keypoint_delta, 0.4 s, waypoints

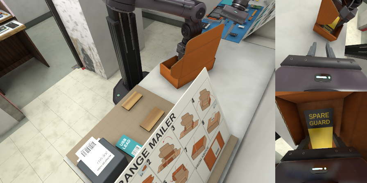R 178 600 637, 0 100 0, 53 0 -85, 79. L 352 499 735, -49 79 -37, -81 -25 54, 32. Base. Camera 627, -9 77 64, 99 11 0

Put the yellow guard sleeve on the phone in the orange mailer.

R500505499494500507502501495 L501501500503500497495498501 B500500500
